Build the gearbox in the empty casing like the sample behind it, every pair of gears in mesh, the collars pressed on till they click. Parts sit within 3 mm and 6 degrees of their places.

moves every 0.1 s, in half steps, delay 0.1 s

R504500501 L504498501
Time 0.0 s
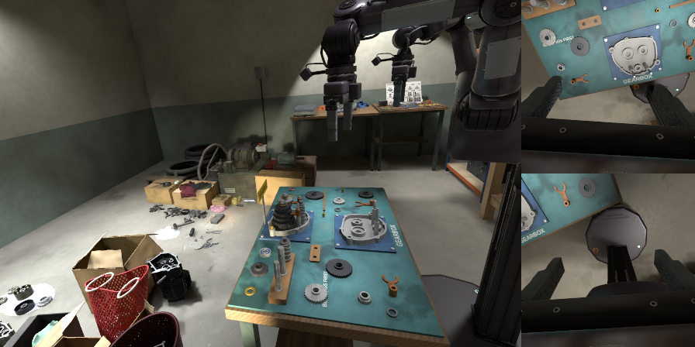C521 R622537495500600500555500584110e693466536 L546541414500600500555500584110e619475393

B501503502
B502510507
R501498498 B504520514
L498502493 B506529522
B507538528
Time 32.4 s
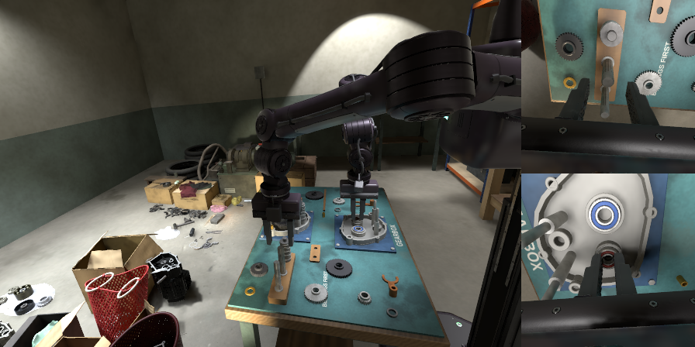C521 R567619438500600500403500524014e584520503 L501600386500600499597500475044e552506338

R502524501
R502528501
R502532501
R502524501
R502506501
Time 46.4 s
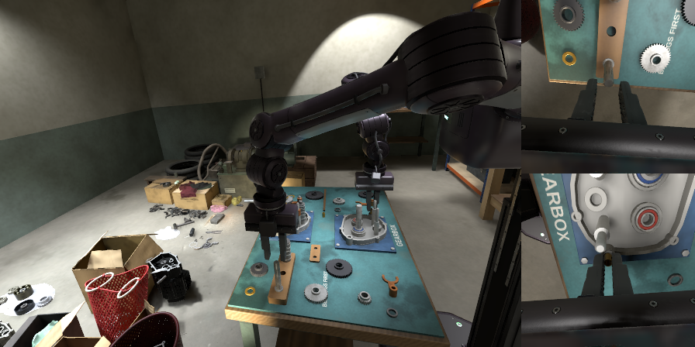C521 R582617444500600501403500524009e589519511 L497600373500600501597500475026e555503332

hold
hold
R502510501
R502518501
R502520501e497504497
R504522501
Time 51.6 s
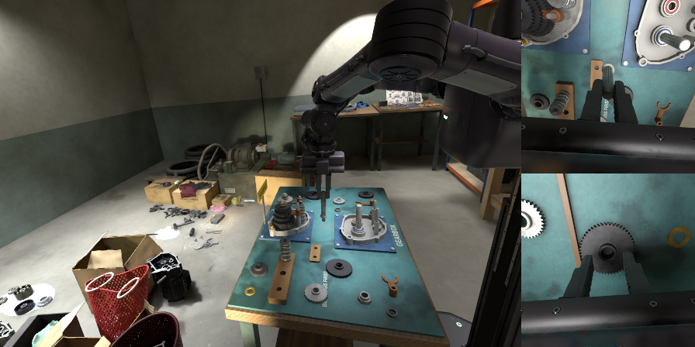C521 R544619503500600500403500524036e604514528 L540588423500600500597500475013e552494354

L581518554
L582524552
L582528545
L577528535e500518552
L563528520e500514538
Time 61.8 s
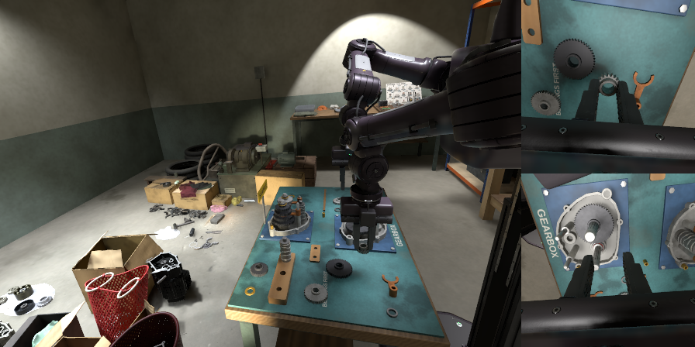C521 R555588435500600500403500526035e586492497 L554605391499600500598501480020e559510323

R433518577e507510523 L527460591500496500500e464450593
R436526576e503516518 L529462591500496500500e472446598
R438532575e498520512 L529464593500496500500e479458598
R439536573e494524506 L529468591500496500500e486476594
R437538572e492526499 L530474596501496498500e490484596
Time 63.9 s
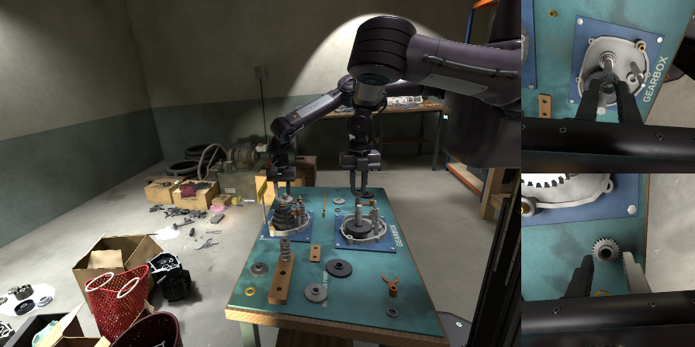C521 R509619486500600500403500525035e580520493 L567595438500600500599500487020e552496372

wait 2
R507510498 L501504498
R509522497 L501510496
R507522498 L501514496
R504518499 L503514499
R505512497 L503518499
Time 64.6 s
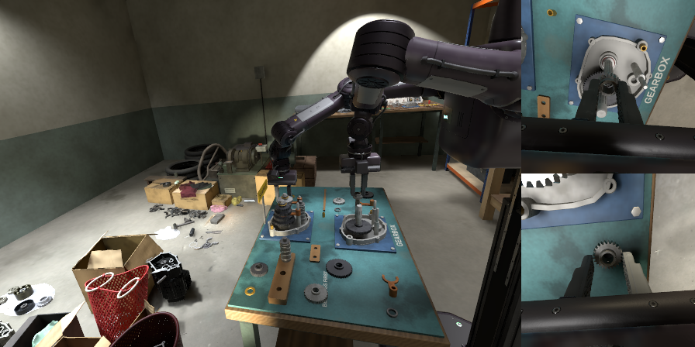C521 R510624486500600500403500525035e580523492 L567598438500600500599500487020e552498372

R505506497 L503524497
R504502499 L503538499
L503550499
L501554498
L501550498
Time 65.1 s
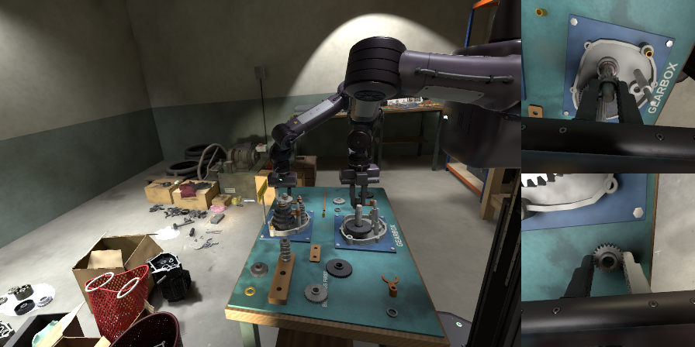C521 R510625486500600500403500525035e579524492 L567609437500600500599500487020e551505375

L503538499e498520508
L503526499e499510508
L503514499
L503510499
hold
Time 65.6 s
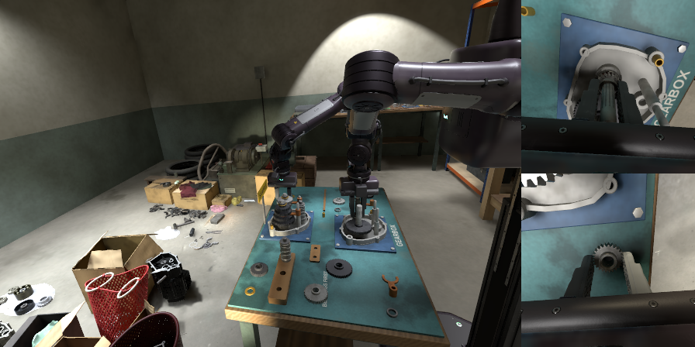C521 R510625486500600500403500525035e579524492 L567617437500600500599500487020e550508377

hold
R504498499500500500477 L503500499500500500515
hold
hold
hold
hold
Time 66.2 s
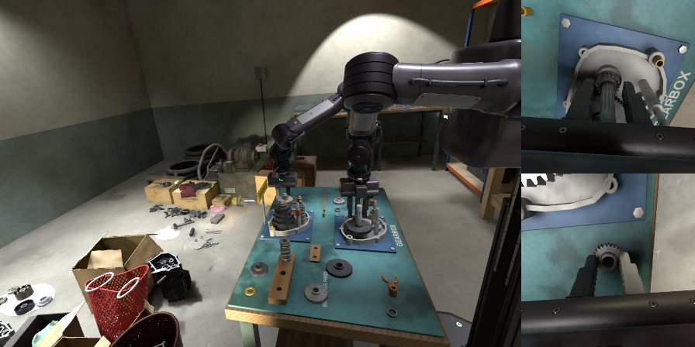C521 R510625486500600500403500525021e579524492 L567617437500600500599500487035e550509377

hold
R505496497 L501496498
R508486494 L501480498
R513474492 L503462499
R527462481500498500500 L503438499500502500500
R541454471500496500500 L503418499500504500500
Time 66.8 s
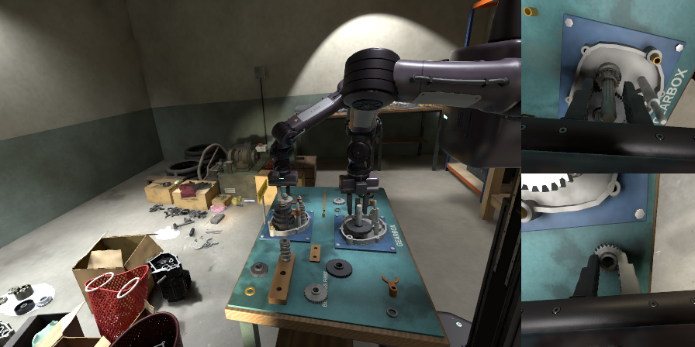C521 R512621484500600500403500525021e581519496 L567611437500600500599500487035e551504375

R553448458500496500500 L499406496500504500500e510444476
R563446449500496500500 L495410488500504500500e512444470
R567446442500496500500 L479444460500504500500
R570450441499496497500 L461486431500504500500
R570454439499496497500e514472515 L453518418500504500500
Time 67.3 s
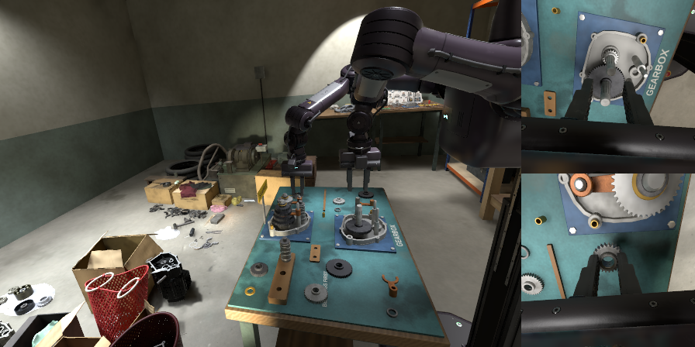C521 R527607472499600500402499521021e587509508 L564591432500600500599500483035e552493362

R571458437501496498500e511472510 L451536417500504500500
R574460440501496498500e509474505 L456546423500504500500
R574462440500496500500e506464496 L459550426500504500500
R577466439e502466488 L461552426499504502500
R575470436499496497500e498478487 L458554428499504502500
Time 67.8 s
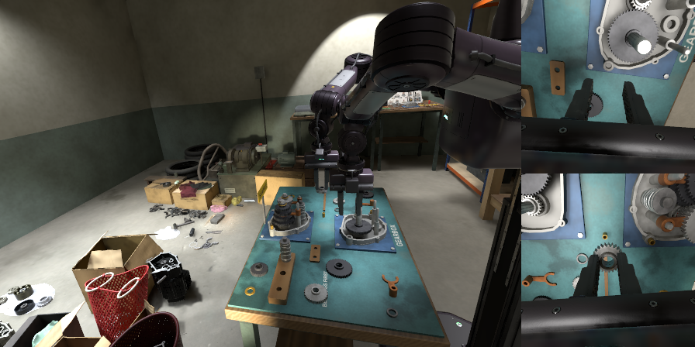C521 R547596455499600501401499517021e590499509 L551603410500600501598500479035e553499343

R576478434499496497500e495486484 L458556428
R575486438500496500500e492474472 L459554432500504500500
R563502449500496500500e489482469 L468546443e508546456
R548512463498496499500e487500475 L476534457499504502500e509556459
R527510481 L487520475e504536480
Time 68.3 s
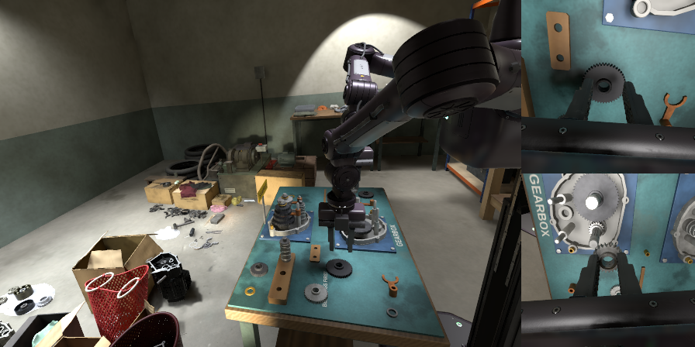C521 R566594439499600501401499514021e588495503 L540617392500600500597500476035e555510330

hold
R503500503
hold
hold
hold
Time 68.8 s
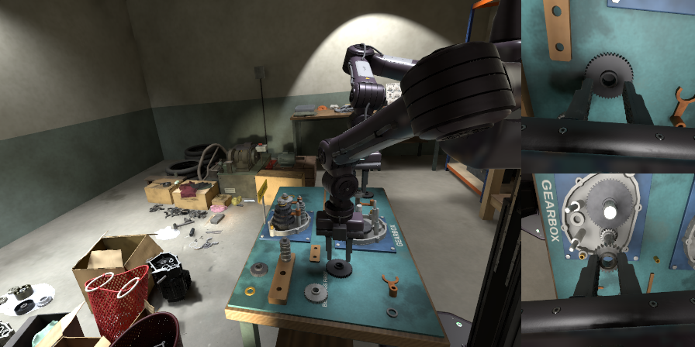C521 R567595438500600499401500513021e588496503 L539619390499600500597501475035e555511329

hold
R499500502
hold
hold
hold
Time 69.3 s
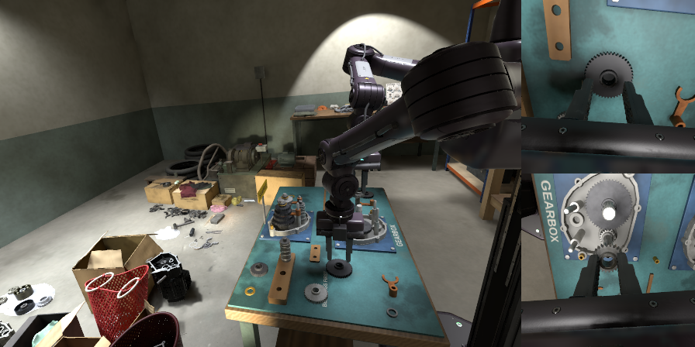C521 R567595438500600500401500513021e588496502 L539619390500600500597501475035e555511329

R504504501 L504510501
R503510503 L504520501
R503512503 L503522503
R501512503 L501518503
R502520501 L502512501
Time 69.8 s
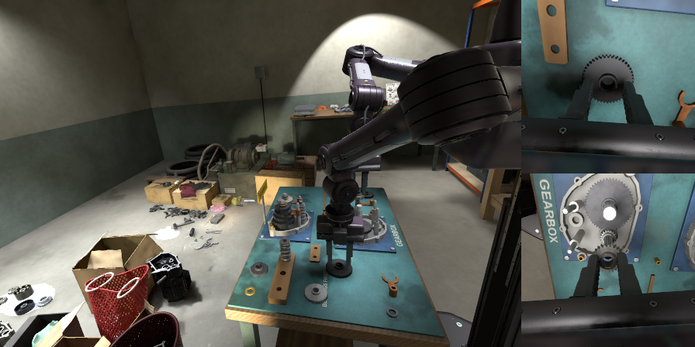C521 R567597438500600500401500513021e587497502 L539623390500600500597500475035e555513330

R502530501 L502508501
R504542501
R504552501
R502546501502500501500
R502532501
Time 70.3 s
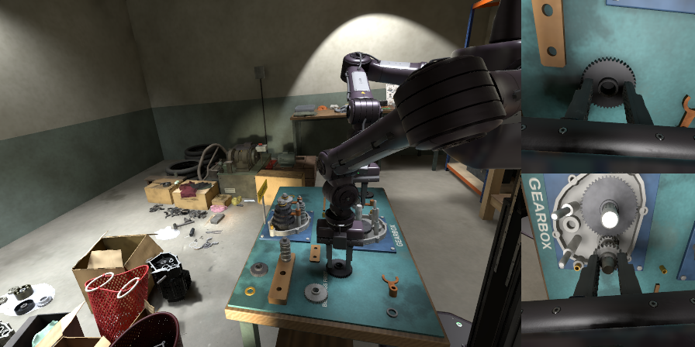C521 R567608438500600500401500513021e584505500 L539625390500600500597500475035e554514330

R504520501
R504512501e497506497
Re499498497
R502500501
hold
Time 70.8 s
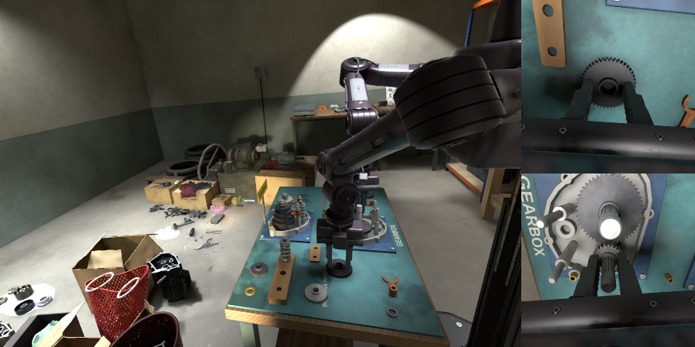C521 R567613438500600500401500513021e583506499 L539625390499600500597501475035e554514330

hold
hold
R502500501500500500512 L502498501500500500479
hold
hold
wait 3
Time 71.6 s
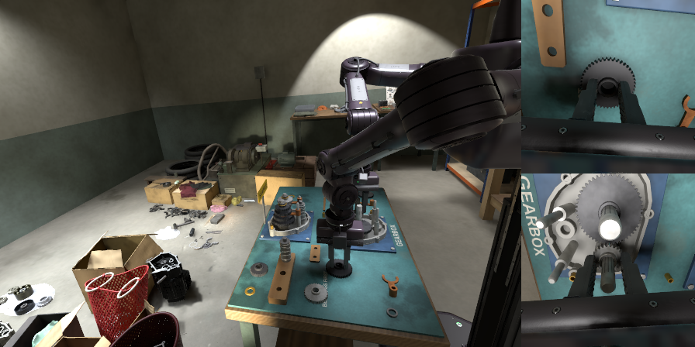C521 R567613438500600501401500513033e583506499 L539625390500600500597500475024e554514330

R504496501 L504496501
R504480501 L503486503
R502460501 L504472506
R502434501 L512456514
R504420508500504500500 L520442523500502500500
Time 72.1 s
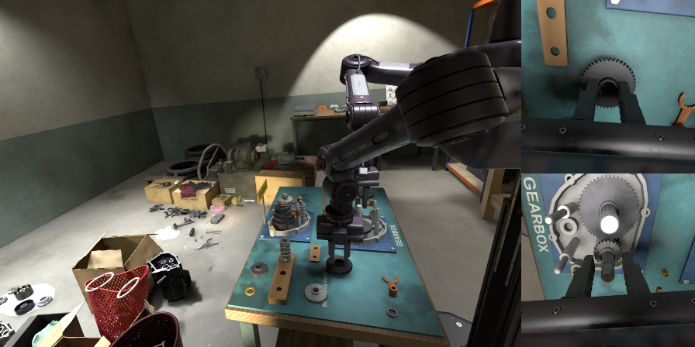C521 R567604438500600501401500513033e585501501 L540620392500600500597500475024e555512330

R502448540500506500500e529468539 L528434536500504500500
R499488575498506499500e538484557 L535430549500504500500
R497520594498506499500e540508565 L540432557
R498538598500506500500e539522563 L545438563498502499500
R498548596e538526557 L547444563500504500500
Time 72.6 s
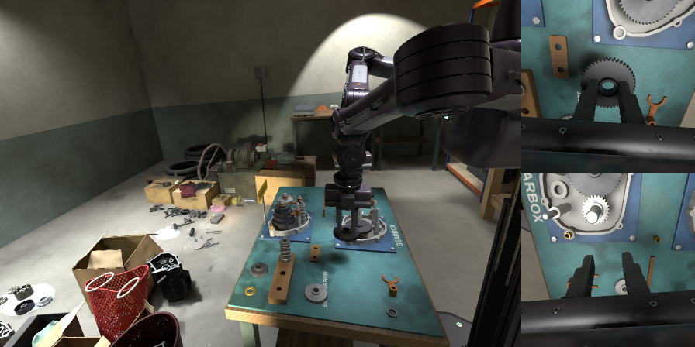C521 R566602457500600500402500519033e595499516 L549602405500600500596500472024e553504337

R498550592502504501500e538524550 L549450564500504500500e491470560
R498550590500506500500e538526546 L552456567e496454572
R499550588500506500500 L554466568500502500500e498460577
R497546575501506503500e533538536 L543490556500504500500e496488564
R499538554e528548530 L529512539e493508546
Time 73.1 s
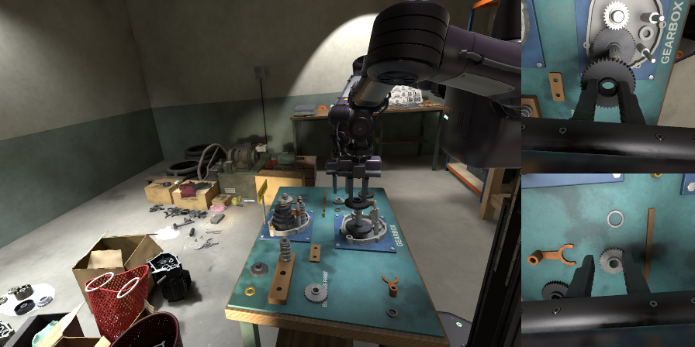C521 R565616481500600500403500523033e606507528 L562593423499600500595500469024e552495356

R500520527500502500500e517532518 L515512518
R501504504500502500500
hold
hold
hold
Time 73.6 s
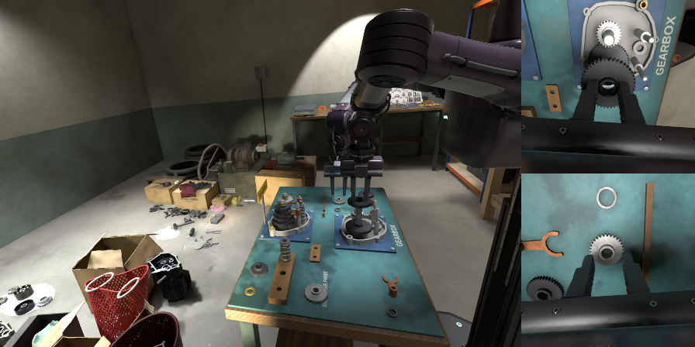C521 R565619484500600500403500524033e608511531 L564595425500600500595500469024e551496358

hold
L500498500
R501498498 L500498500
L501498498
hold
hold
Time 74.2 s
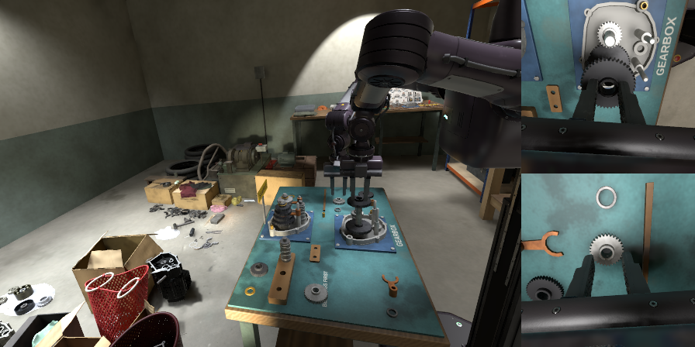C521 R565619484500600500403500525033e608511531 L564595425500600500595500469024e551496359

hold
R503510497 L503504497500502500500
R504522495 L503510497
R503522497 L501512496
R503518499 L501512496
R503514499 L503518499
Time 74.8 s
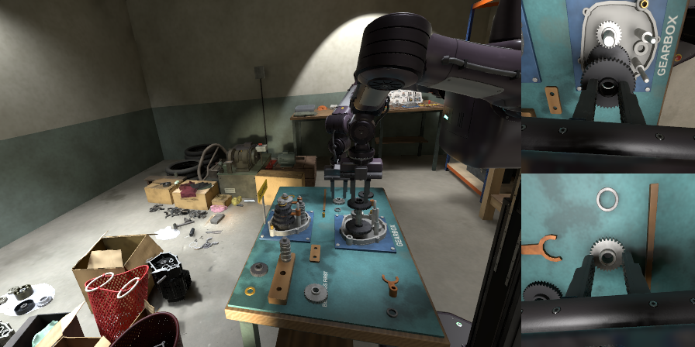C521 R565623484500600500403500525033e607514530 L563597425500600500595500468024e551498359

R503508499 L503528499
L503542499
R501500498 L501552498
L501544498502500501500
L503530499e498514508
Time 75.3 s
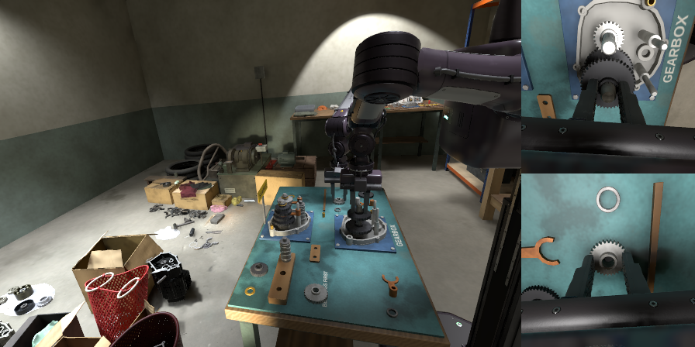C521 R565625484500600500403500524033e607515530 L564608425500600500595500468024e549505362

L503520499
L503510499
L501504498
hold
hold
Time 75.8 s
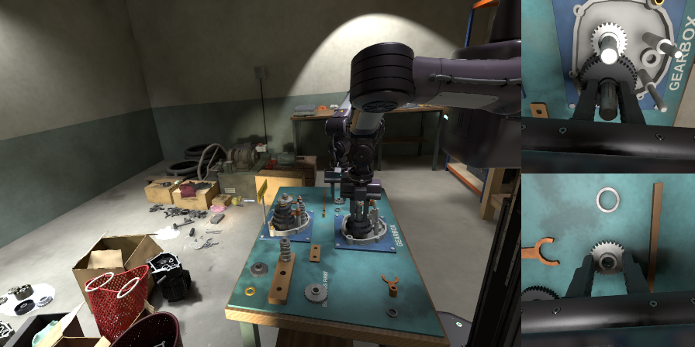C521 R565625484500600500403500524033e607514530 L564612425500600500595500468024e549506363

R501498498500500500479 L501502498500500500510
hold
hold
hold
L503500499
hold
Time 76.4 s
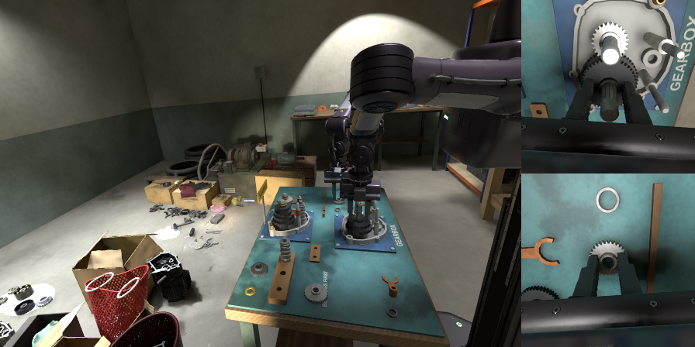C521 R565625484500600500403500524021e607514530 L563613425500600500595500468034e549507363

R504492495 L503488497
R503482490 L503472497
R502468480 L503450499500506500500
R505456466 L501428498500516500500
R503446451 L502416488500524500500
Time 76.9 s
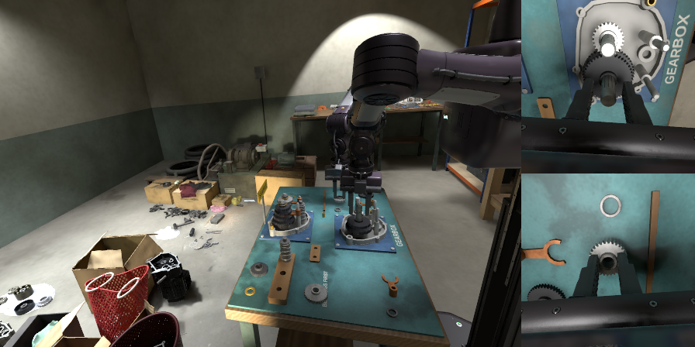C521 R565619480500600500403500525021e606512530 L564602425500600500593500463034e550501360

R503440438e471470472 L501416471500526500500e517446459
R502436427 L500446448500526500500e518460443
R504436422500498500500 L502496423500526500500e513492428
R505440420 L502532410500526500500e510516423
R505444420 L501548412500526500500e509526425
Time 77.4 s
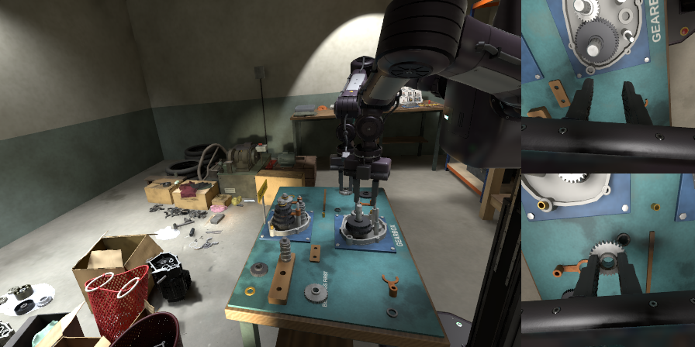C521 R566602461499600500403499524021e598504521 L564594410500600501581501441034e554494343

R505450420e461456439 L500554416500526500500e514528429
R504456415e461456431 L501554418500526500500e518534432
R506474422500498500500e464480436 L502554416500526500500e523552421
R506498437e469502448 L504554417500526500500e531566416
R503508459 L502552416499524502500e544566415
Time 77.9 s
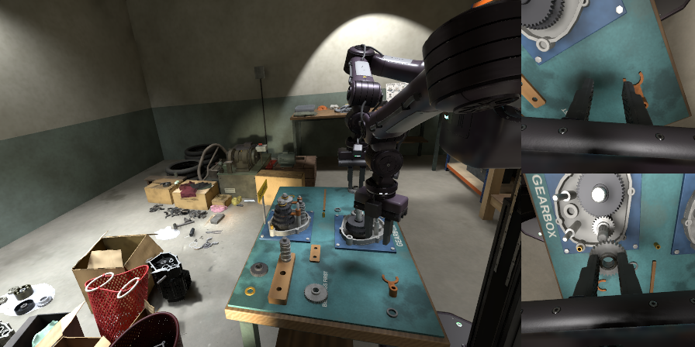C521 R567594440500600500403500523021e588497504 L564610386500600501563501423034e561506321

R503506484 L500548416499526502500e557560415
L502538423500526500500e563548423
R503498503 L503522434500526500500e563532436
L502510454499520502500e545520458
L502502480497510501500
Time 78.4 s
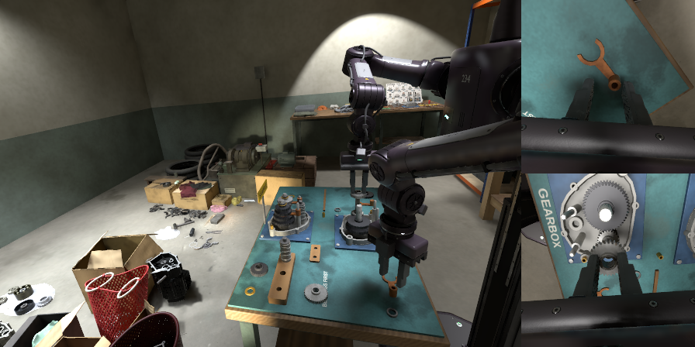C521 R567595437500600500403500523021e587497503 L564619367500600501544501410034e577518301

hold
hold
hold
hold
hold
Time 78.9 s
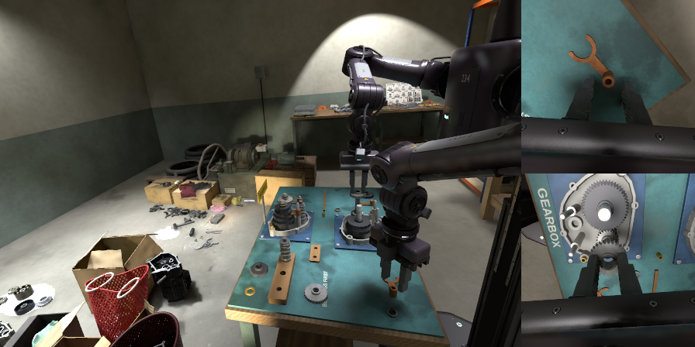C521 R567595437500600500403500523021e587497503 L563619366500600500543500410034e577518301

R503498503 L504498501
hold
R503498503
hold
hold
R502504501 L504510501500500500494
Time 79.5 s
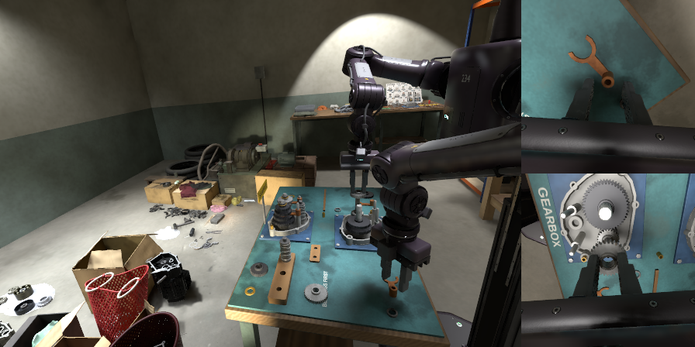C521 R567595438500600500403500523021e587497503 L564619366500600500543500410034e577518301

R502510501 L502522501
R501514503 L502524501
R503514503 L502520501
R504516501 L502514501e499514502
R504520501 L504510501e501514498
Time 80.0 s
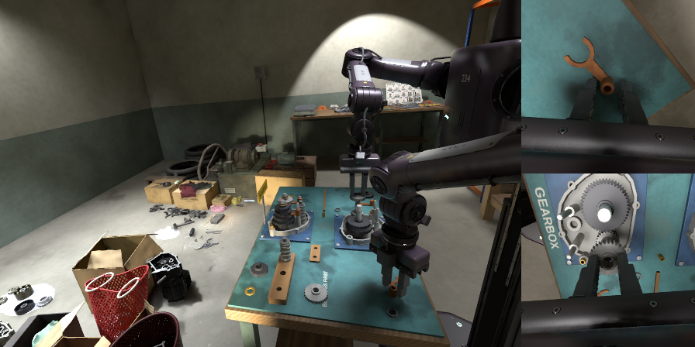C521 R567598438500600500403500523021e586500502 L564624366500600500543500410028e576520302

R502530501
R502538501
R502532501
R502522501 L501498503
R504514501
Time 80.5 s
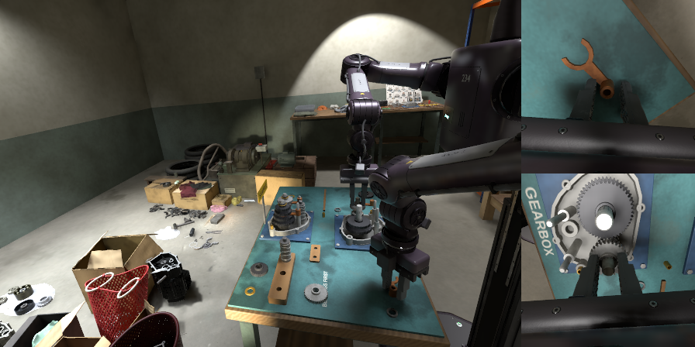C521 R567607437500600500403500523021e584505501 L564625366500600500543500410028e576521302

R504508501
hold
hold
R502500501500500500515 L502498501500500500480
hold
hold
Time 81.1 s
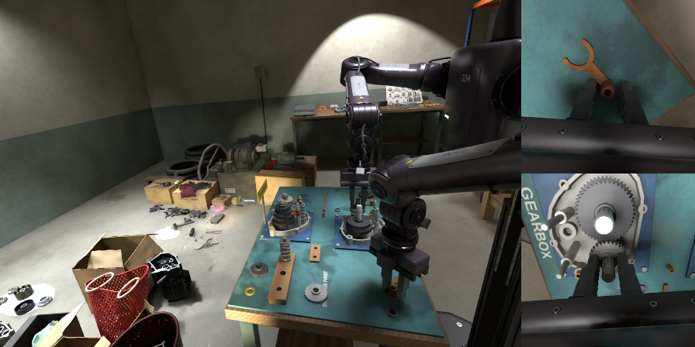C521 R567609437500600500403500523021e584505501 L564625366500600500543500410023e576521302

hold
hold
hold
R503496503 L503496503
R503480503 L504488508
R502458501 L506478514500498500500
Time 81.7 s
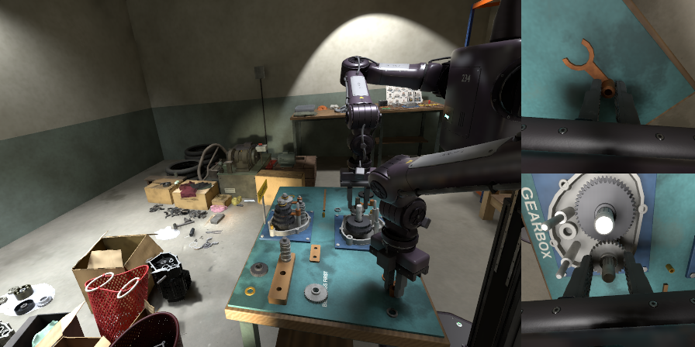C521 R567607438500600500403500523036e584505501 L564624367500600500543500410016e576521302

R502430501 L508466528500486500500
R508418509e522452511 L512458542500470500500
R523452541500502500500e532468538 L515448557500450500500
R539500574e542500566 L520444569500434500500
R546532591e548516574 L520444576500428500500e442476568
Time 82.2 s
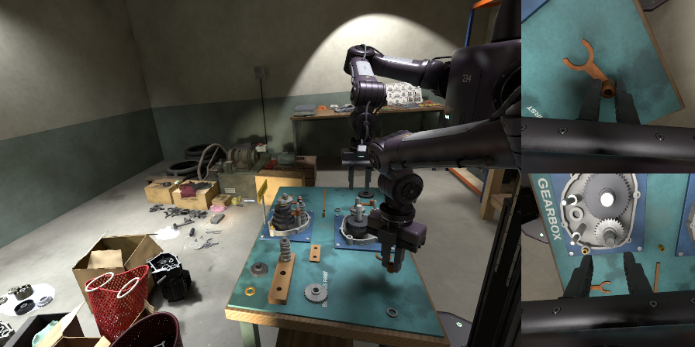C521 R571595445499600500403499524036e592497511 L567612379500600501572501431016e567518311

R548546593 L519446578498428499500e442456582
R546548591 L519448578500428500500e449440593
R548548587 L520452576500428500500e460436592
R550548587 L521456578500428500500e468444593
R550548587500502500500e586544566 L522458581501426498500e481442597
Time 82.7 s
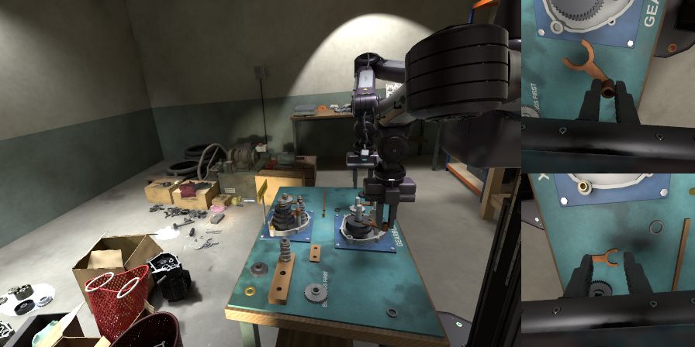C521 R584608471500600500403500524036e610504531 L571599401499600500600501492016e554503336

R548546591e601556564 L521464585500426500500e484458594
R547542589e611558555 L521474585502430501500e488484589
R541532576e600542536 L520494569502444501500
R532522559e577524521 L514510549500460500500
R515510530e541512509 L507510523503478499500
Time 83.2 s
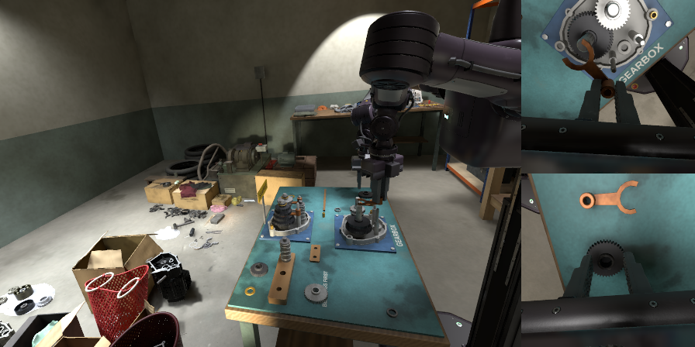C521 R595619493500600499403500525036e638516543 L576595421500600499588501547016e551499359

R504500506e512504502
Re496502501 L499500496502498501500
R501498496
hold
hold
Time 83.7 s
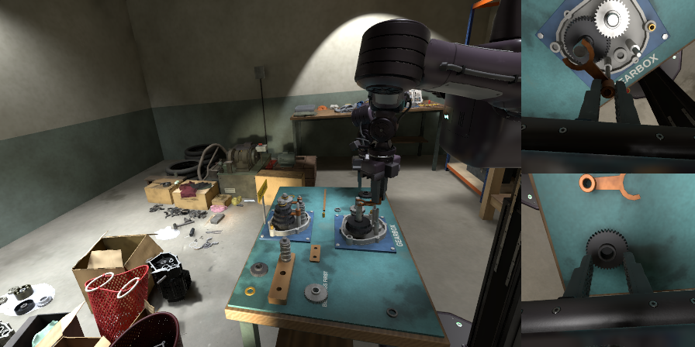C521 R596619494500600500403500524036e640517544 L576595422500600500586500550016e550499359

L503498499
R499498496 L501498496
R497498495 L499498496
hold
hold
